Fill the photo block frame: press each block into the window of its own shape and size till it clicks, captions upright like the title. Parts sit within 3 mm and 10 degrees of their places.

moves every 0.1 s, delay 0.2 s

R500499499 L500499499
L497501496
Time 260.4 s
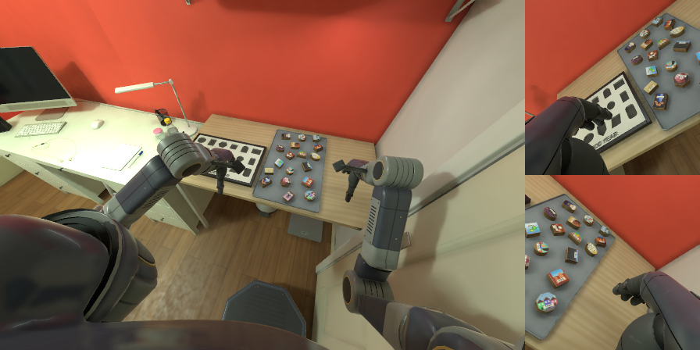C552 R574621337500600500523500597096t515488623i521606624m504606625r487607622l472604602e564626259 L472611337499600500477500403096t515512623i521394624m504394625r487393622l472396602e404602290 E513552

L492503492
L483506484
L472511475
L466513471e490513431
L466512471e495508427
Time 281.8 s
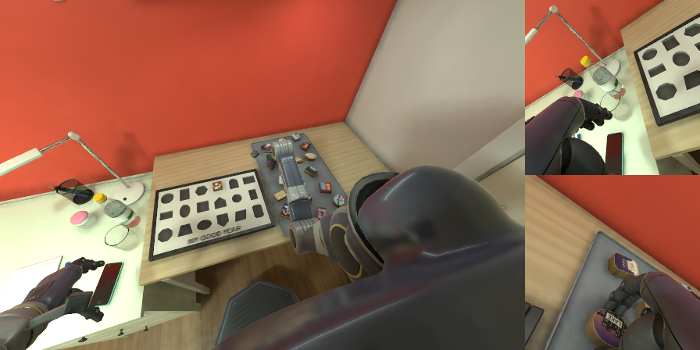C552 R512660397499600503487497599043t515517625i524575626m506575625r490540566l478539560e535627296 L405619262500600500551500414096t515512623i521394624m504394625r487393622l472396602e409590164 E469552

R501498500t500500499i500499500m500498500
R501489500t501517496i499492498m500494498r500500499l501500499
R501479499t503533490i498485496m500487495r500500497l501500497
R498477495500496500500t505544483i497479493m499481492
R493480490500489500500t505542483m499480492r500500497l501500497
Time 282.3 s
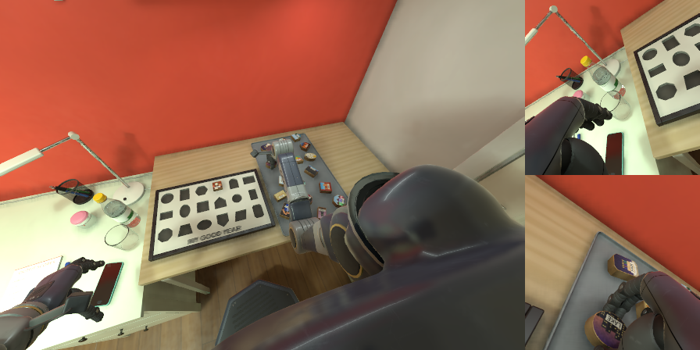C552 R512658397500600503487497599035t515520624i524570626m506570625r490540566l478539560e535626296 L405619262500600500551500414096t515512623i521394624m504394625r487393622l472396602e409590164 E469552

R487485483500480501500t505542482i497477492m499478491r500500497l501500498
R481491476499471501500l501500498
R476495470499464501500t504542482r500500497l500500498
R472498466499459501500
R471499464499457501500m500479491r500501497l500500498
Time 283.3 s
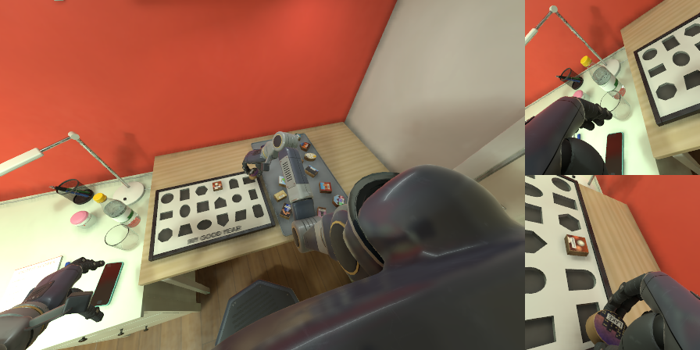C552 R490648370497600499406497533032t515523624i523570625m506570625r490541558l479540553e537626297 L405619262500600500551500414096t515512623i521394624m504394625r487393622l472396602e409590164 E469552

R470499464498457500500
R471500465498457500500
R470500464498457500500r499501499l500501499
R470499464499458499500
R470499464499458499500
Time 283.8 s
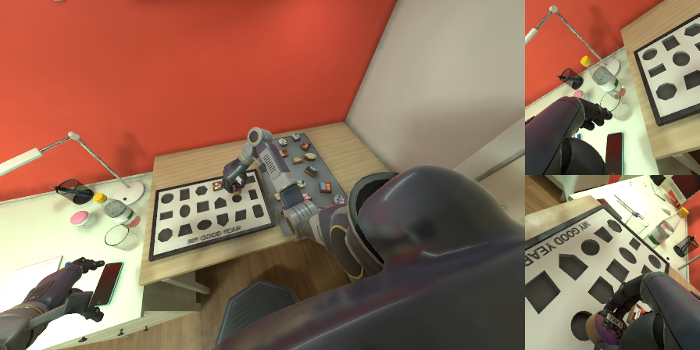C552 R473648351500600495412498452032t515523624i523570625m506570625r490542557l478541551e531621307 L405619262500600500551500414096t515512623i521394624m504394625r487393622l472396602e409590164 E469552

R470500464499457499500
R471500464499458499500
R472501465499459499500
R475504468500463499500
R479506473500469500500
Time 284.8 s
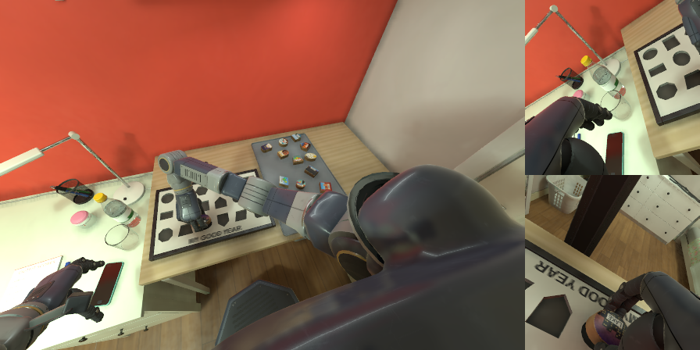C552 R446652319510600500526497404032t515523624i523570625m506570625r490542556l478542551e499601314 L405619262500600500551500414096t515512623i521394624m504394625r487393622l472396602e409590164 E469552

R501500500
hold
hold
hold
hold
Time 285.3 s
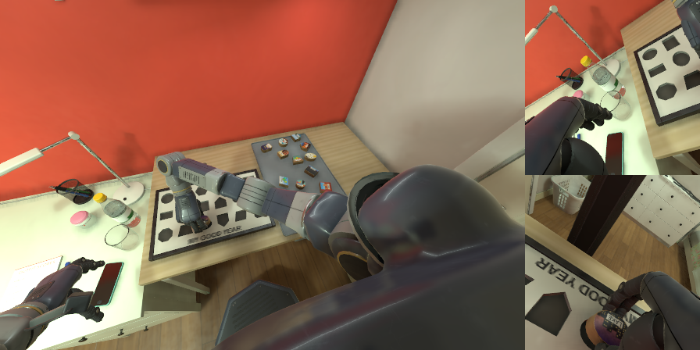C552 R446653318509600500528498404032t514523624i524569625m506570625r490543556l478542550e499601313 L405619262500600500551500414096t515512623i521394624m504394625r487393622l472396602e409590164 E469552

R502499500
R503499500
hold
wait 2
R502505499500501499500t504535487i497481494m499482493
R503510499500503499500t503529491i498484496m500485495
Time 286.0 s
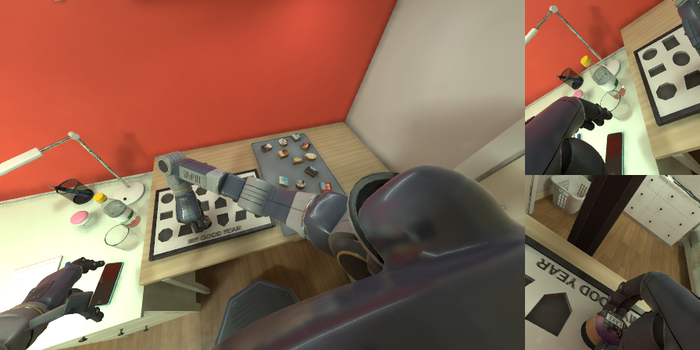C552 R446652318509600500528498404032t514523624i524569625m506570625r490543556l478542550e499601313 L405619262500600500551500414096t515512623i521394624m504394625r487393622l472396602e409590164 E469552

R503510499t503525493i498486497m500487496
R502506500t502523494i498488497m500488496
R500503499t502521495i498489497m499489496
R498501499500500501500t502519495i499490497m499490496
R499501499500500503500t502519496m500491497
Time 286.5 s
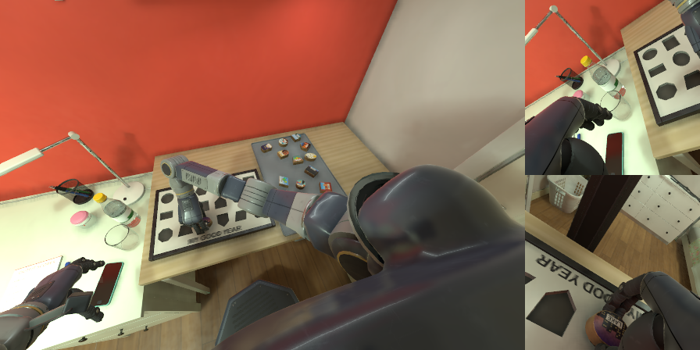C552 R446657318510600500525497403033t514522624i524569626m506570625r490543556l478542550e499602313 L405619262500600500551500414096t515512623i521394624m504394625r487393622l472396602e409590164 E469552

R501501499499500504500t502518496i499491498
R502501500499500505500
R503501500499500505500t502517496i498492498m500492497
R502501500499500504500
hold
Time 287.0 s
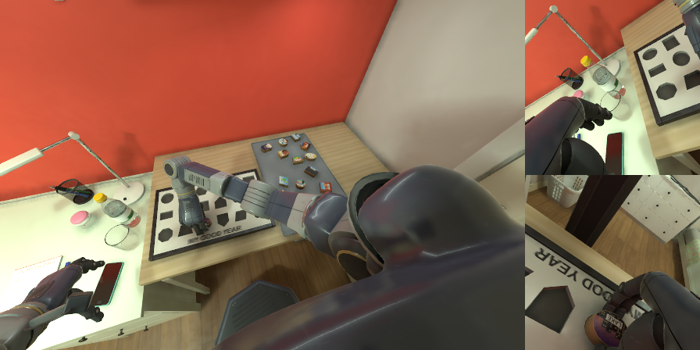C552 R446658318504600499525498403034t515521625i524569626m506570625r490543556l478542550e501603313 L405619262500600500551500414096t515512623i521394624m504394625r487393622l472396602e409590164 E469552

Rt501516497m499492498
hold
Rt500512498i499494499m500494499
R501501500t500504499i500498499m501498499
Rt500499500i500501500m501501500
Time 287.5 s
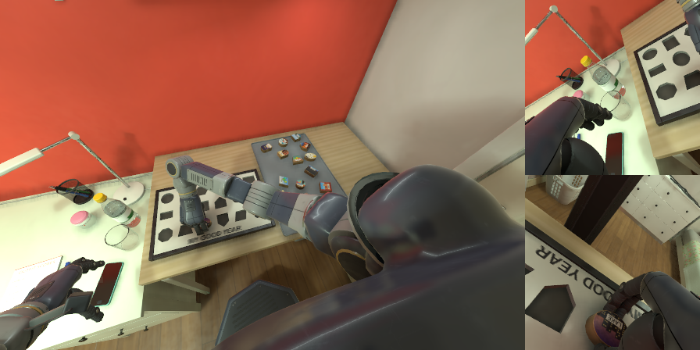C552 R446658318501600498525498403034t515521625i524570625m506570625r490543556l478542550e502605313 L405619262500600500551500414096t515512623i521394624m504394625r487393622l472396602e409590164 E469552

Rt500498500i500502500m500502500
R502499500t500496500i500503500m500503500
R502492500t500495500i500504500m500504500
R501485501500500500500i500504500r500498503l501498504
R500484505504500501500t500499500r500499503l500499503
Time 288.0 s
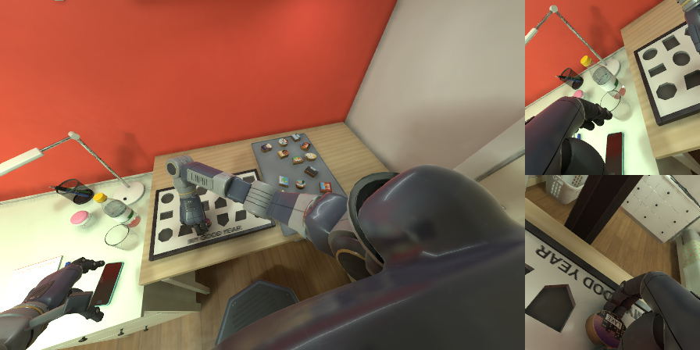C552 R446657318501600498525498403040t516518624i524573625m507573625r490543556l478542550e503605313 L405619262500600500551500414096t515512623i521394624m504394625r487393622l472396602e409590164 E469552

R498489509508500502500r500498506l501498506
R498496512509500503500t499501500r500499504l500499503
R497500513510500503500l500500502
R499504508507500502500r500500502l500500502
R501508502r500500502
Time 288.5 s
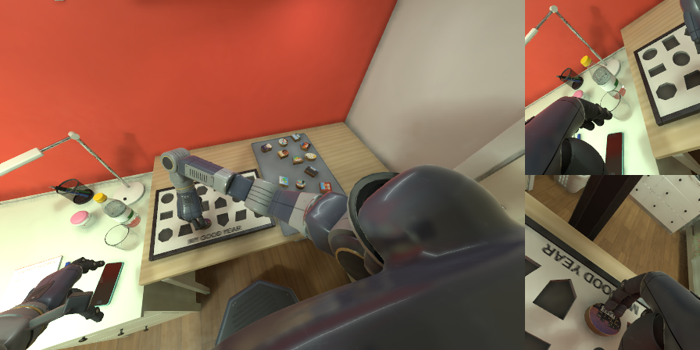C552 R444652323498600510525510404045t515516624i524576626m507576626r490541562l478539556e503604314 L405619262500600500551500414096t515512623i521394624m504394625r487393622l472396602e409590164 E469552

R501513500r500500502
R501517500r500500502l501500502
R501517501m499502500
Ri500503501
Ri500504502m500505502r500499501
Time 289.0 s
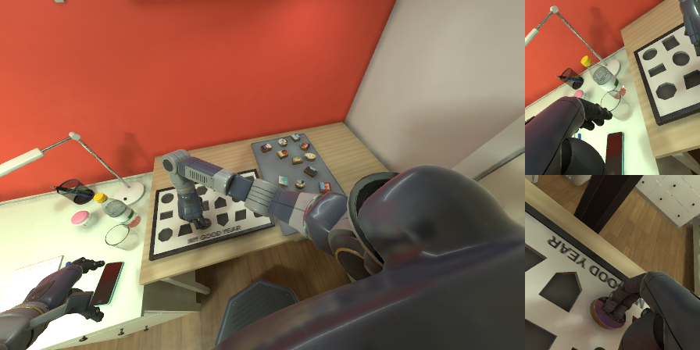C552 R443655325497599512525513404042t515517624i524573624m507573624r490541565l479539559e503604315 L405619262500600500551500414096t515512623i521394624m504394625r487393622l472396602e408590165 E469552

Ri500505502m500505502
R501513502t500496500i500510502m500510502
R501502502t500491500i499517502m500517502
R502490502i499519501m500519501
R507487500501502501500i500518500m500516500
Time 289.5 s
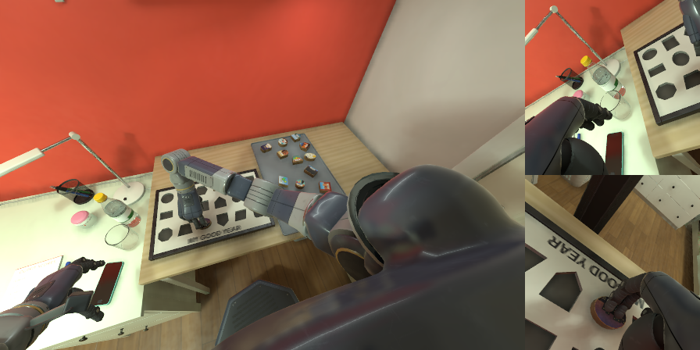C552 R443654325497599512525512404046t515515624i524575625m506576625r490540566l479540559e502604315 L405619262500600500551500414096t515512623i521394624m504394625r487393622l472396602e408590165 E469552

R516488501501504501500i500502499m500502499
R530492504500507500500i501495500m500495500
R542494509498510500500i500493500m500493500e537514507
R551497512497513500500e552511514
R557499513497514499500i500498500e559509512
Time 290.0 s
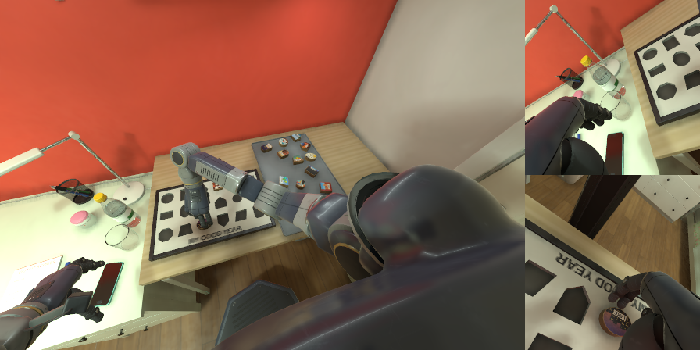C552 R453649327498599513517513402067t515508624i524589625m506589625r490540566l479540559e510608315 L405619262500600500551500414096t515512623i521394624m504394625r487393622l472396602e409590164 E469552

R560500512497515499500m500499500e559508506
R560499512497515500500e558505500
R560499512497515500500e556503495
R560500512497515500500e553500491
R560500513497516500500e550498488
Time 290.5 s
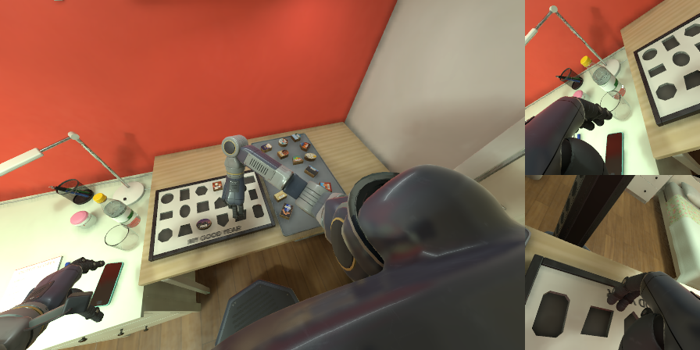C552 R484648333500600508489508401064t515508624i524586625m506586625r490540566l479540559e542614318 L405619262500600500551500414096t515512623i521394624m504394625r487393622l472396602e409590164 E469552

R560500513497516500500e546496486
R560500513497515500500e546490487
R560500513497515500500e549482489
R560501513497515500500e551475489
R559502512498515501500e548470489
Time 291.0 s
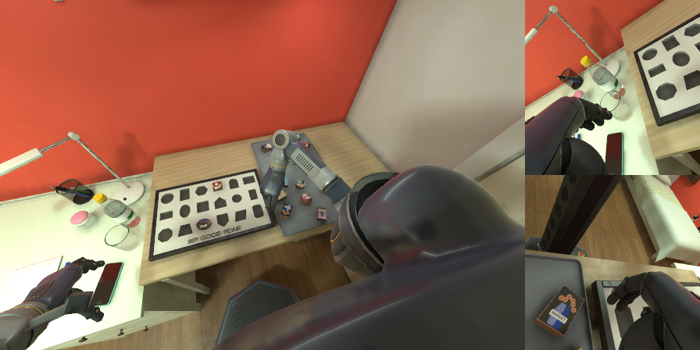C552 R517648340500600503461502408064t515508624i524586625m506586625r490540566l479540559e569613311 L405619262500600500551500414096t515512623i521394624m504394625r487393622l472396602e409590164 E469552

R553506510498513501500e540470489
R544509508498511501500e530473492 L500500499
R530510506499508500500e518480496
R518509504500504500500e508491498
R508506501500502500500e502498499
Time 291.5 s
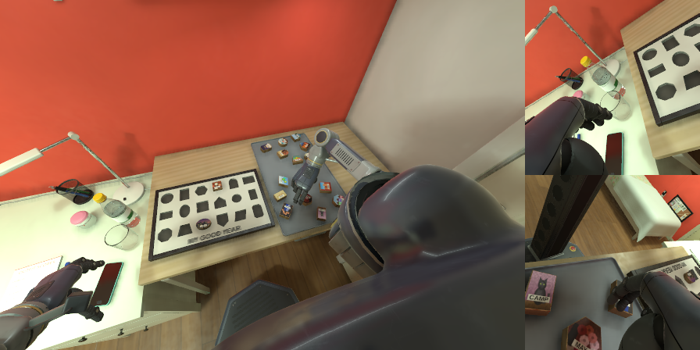C552 R545652346499600498439498421064t515508624i524586625m506586625r490540566l479540559e593597305 L405619262500600500551500414096t515512623i521394624m504394625r487393622l472396602e408590164 E469552

hold
hold
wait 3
R499499499
hold
R499500499
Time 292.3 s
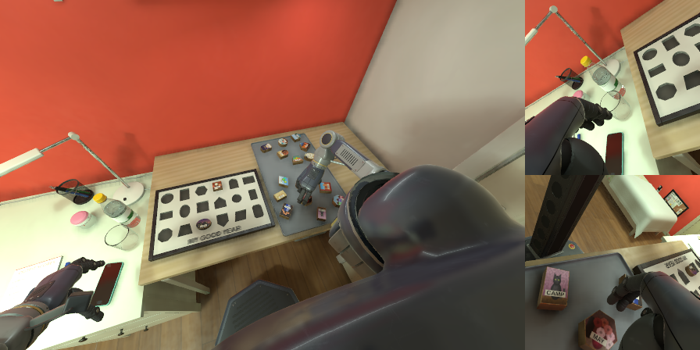C552 R548654347499600498437498423064t515508624i524586625m506586625r490540566l479540559e595595304 L405619262500600500551500414096t515512623i521394624m504394625r487393622l472396602e409590164 E469552

hold
hold
R501511499t500504500i500496500m500496500
R501521498500501500500t500505500i500495500m500495500
R500515498i500495500m500495500
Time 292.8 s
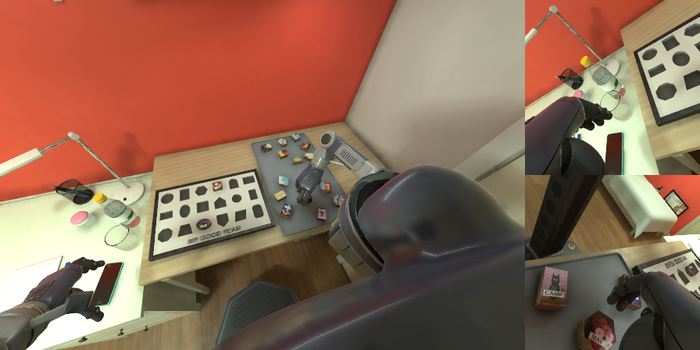C552 R548654347499600498437498423064t515508624i524586625m506586625r490540566l479540559e595595304 L405619262500600500551500414096t515512623i521394624m504394625r487393622l472396602e409590164 E469552

Rt500504500i500495500m500495500
Rt500504500i500495500m500495500
Rt500504500i500495500m500495500
Rt500504500i500495500m500495500
R500498499t500499500i500495500m500495500
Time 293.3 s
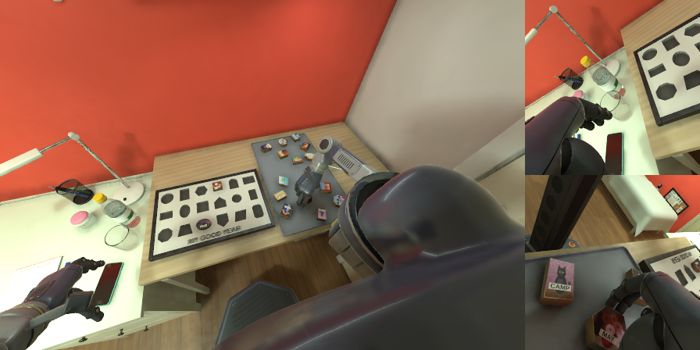C552 R548660347499600498436498423050t515514624i524579625m506579625r490540566l479540559e593598303 L405619262500600500551500414096t515512623i521394624m504394625r487393622l472396602e409590164 E469552

R500489499t501507499i500497499m500497499
R499479499500501500500t502525495i499490498m500490497r500501498l500500498
R494477500500504500500t504541488i498483496m500484494r500500497
R485480500500508500500t504543485i498480495m499481493r500500497l501500497e502497500
R470486501500516500500t504544484i498477494m499478492r500500497e498503499
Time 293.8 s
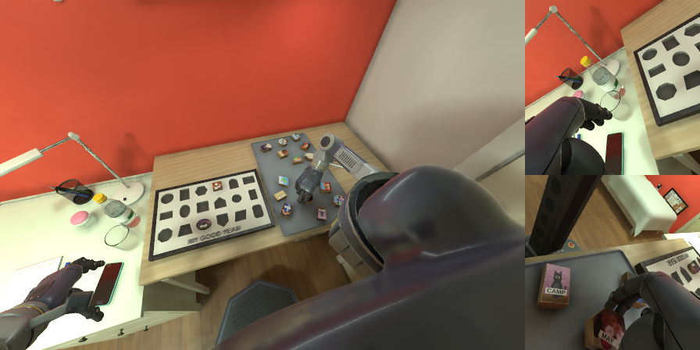C552 R548655347499600498436498423044t515516624i524575625m506575625r490540566l479540559e594597303 L405619262500600500551500414096t515512623i521394624m504394625r487393622l472396602e409590164 E469552

R456491503501524499500t504543484r500500497l501501498e493511498
R445495504500530499500r500500497l500500498e489516498
R438497505500534499500r500500497l500500498e486518499
R435498505501535499500e483518500
R435499505501535499500r500501497l500501498e480517504
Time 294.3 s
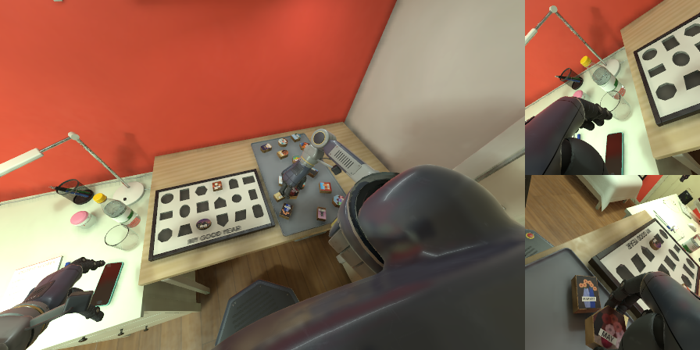C552 R528649348500600498413499451042t515518624i524575625m506575625r490540561l479540555e592600303 L405619262500600500551500414096t515512623i521394624m504394625r487393622l472396602e408590164 E469552

R436500505500535500500e477515508
R436499505500536500500e472514513
R435499505500536499500r500501499l500501498
R435499505500535500500
R435499506500535500500
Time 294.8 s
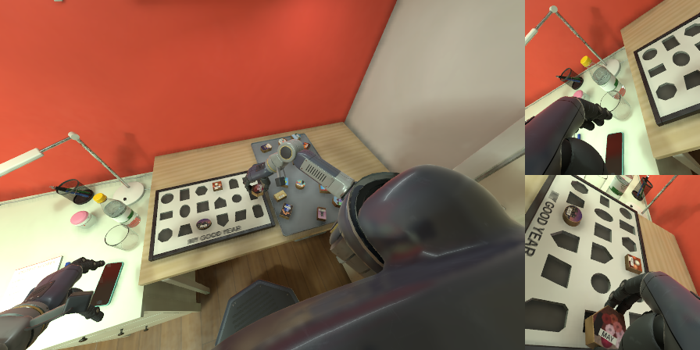C552 R493648352502600497401502517042t515518624i524575625m506575625r490541558l479541553e580608307 L405619262500600500551500414096t515512623i521394624m504394625r487393622l472396602e409590164 E469552

R435500506500536499500r499501499
R436502506500536499500
R438502506501535500500e430491520
R444504504501532500500e433486514
R453506504501527500500e439486507
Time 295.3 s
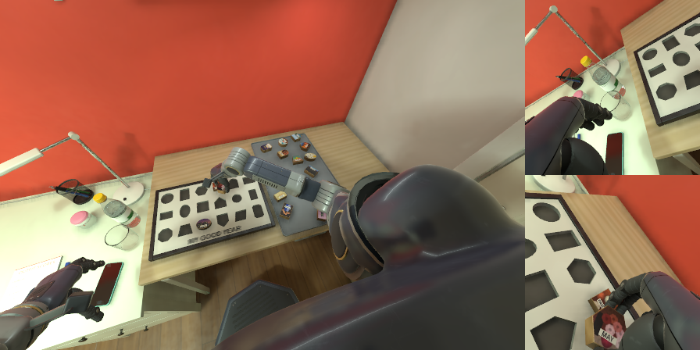C552 R457648355500600493434505575042t515518624i524575625m506575625r490542556l478542551e549612320 L405619262500600500551500414096t515512623i521394624m504394625r487393622l472396602e409590164 E469552

R468507502501519500500
R482506501501511501500
R493504501
R500501500500501500500
hold
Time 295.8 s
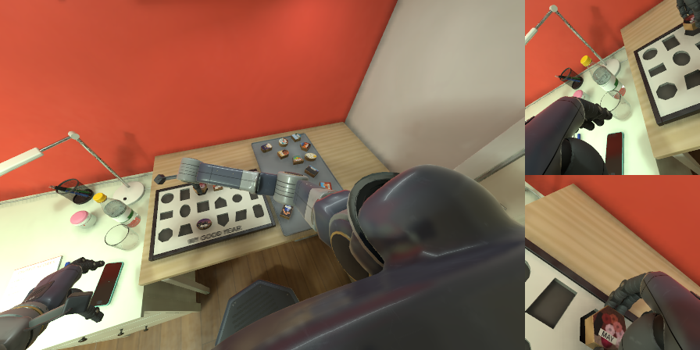C552 R434652356497600494471505596042t515518624i524575625m506575625r490542556l478542551e523606323 L405619262500600500551500414096t515512623i521394624m504394625r487393622l472396602e409590164 E469552

hold
hold
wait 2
R502500500
hold
hold
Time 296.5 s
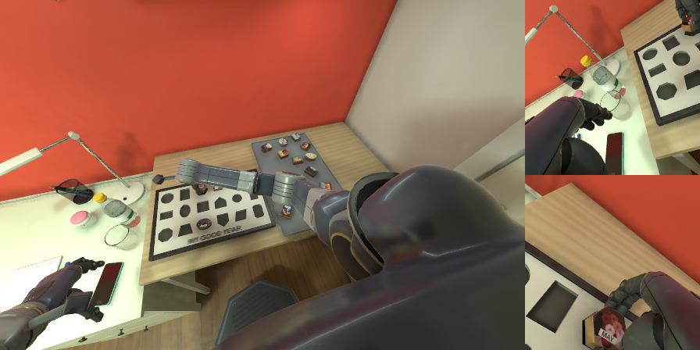C552 R434652357497600494472505596042t515518624i524575625m506575625r490542556l478542551e521605323 L405619262500600500551500414096t515512623i521394624m504394625r487393622l472396602e409590164 E469552

hold
R501505501t502536488i498481496m500482494r500501499
R501511502499499501500t501530492i498484497m500485496
R502510501t500526493i499486497m500487496
R502506500t501523495i499488498m500488497
R502503501501500500500t501521496m500489497
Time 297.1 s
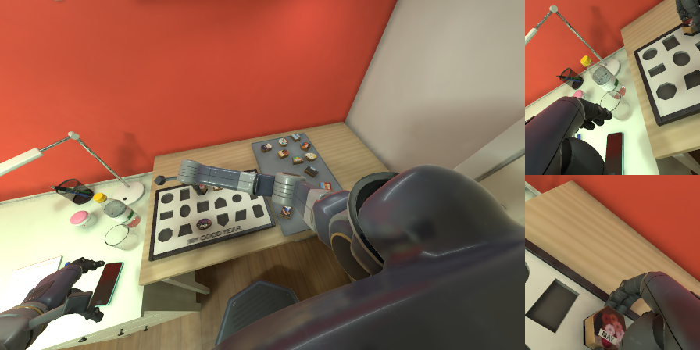C552 R434655357497600493471506596042t515518624i524575625m506575625r490543556l478542551e522606323 L405619262500600500551500414096t515512623i521394624m504394625r487393622l472396602e409590164 E469552

R502501502t501519496i499490498
R502500502503500499500m499490497
R502501502504500499500t502518497i499491499m499491498
R501502500505500499500i499492499
R501502498505500499500t501517497
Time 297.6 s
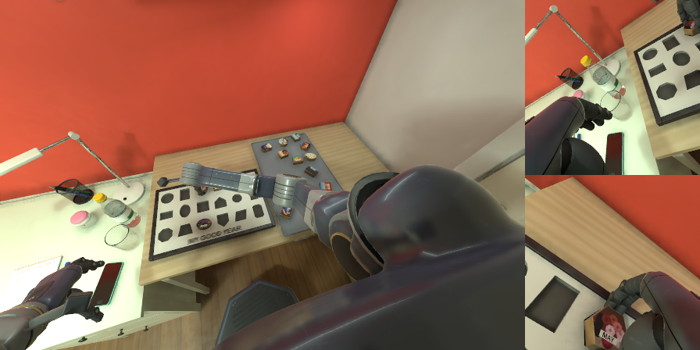C552 R434657358497600494471505596043t514517624i524574625m507575625r490543556l478542551e522607322 L405619262500600500551500414096t515512623i521394624m504394625r487393622l472396602e409590164 E469552

Rt500517497m500493498
R501500499501500500500
hold
Ri499493499
Rt500513498i499494499m500494498
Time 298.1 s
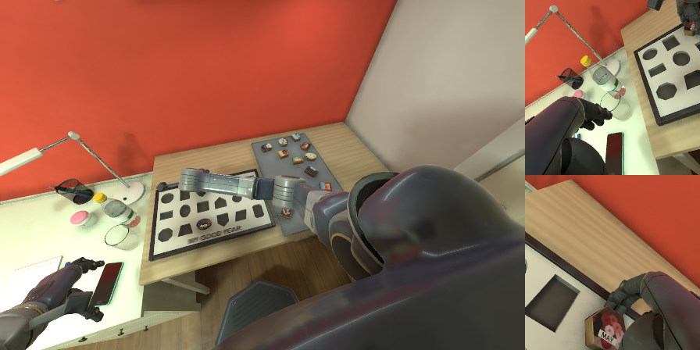C552 R434658358499600501471499596044t515516624i524574626m507574625r490543556l478542551e521607322 L405619262500600500551500414096t515512623i521394624m504394625r487393622l472396602e409590164 E469552

R502500500t500504500i500498500m500498500
R502501500t500499500i500501500m500501500
Rt500498500i500502500m500502500
R502499500t500497500i500503500m500503500
R501492499t500495500i500504500m500504500
R501484498500500500500i500505500m500505500r500498504l500498504
R503484493496500499500t500499500m500503500r500499504l500499503
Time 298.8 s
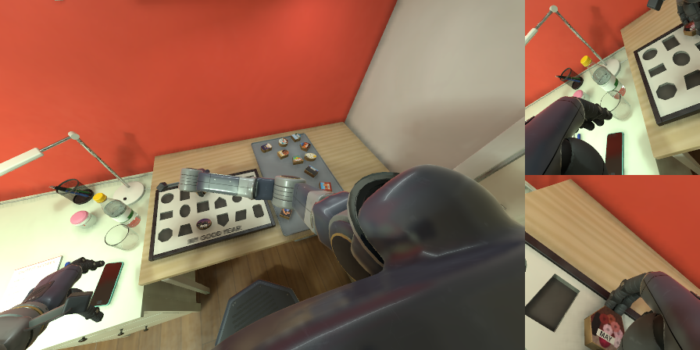C552 R434657358499600501471499596049t515513624i524577626m507578626r490543556l478542551e522607322 L405619262500600500551500414096t515512623i521394624m504394625r487393622l472396602e409590164 E469552

R504489486493500498500t500501500r500498507l501498506e498494504
R505494482491500497500
R505499482491500497500r500500504l500500503
R503504488494499498500r500500502l500500502
R502508496r500500502
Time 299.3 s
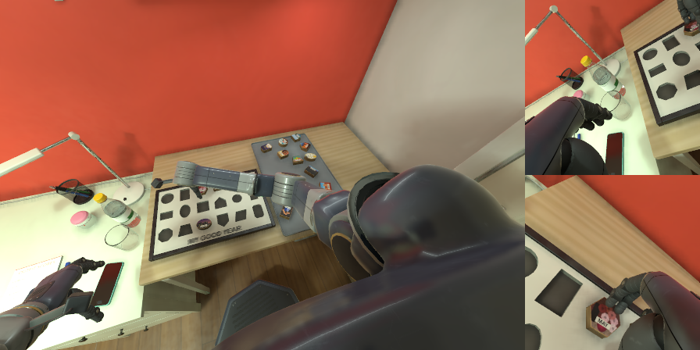C552 R436652351502599490472510595055t515511624i524582626m507581626r490540563l479539557e521606323 L405620262500600500551500414096t515512623i521394624m504394625r487393622l472396602e409590164 E469552

R502513500
R502517499r500500502l501500501
R503517498i500502500m500503500r500500501
Rm500504501
Ri500503501m500505501
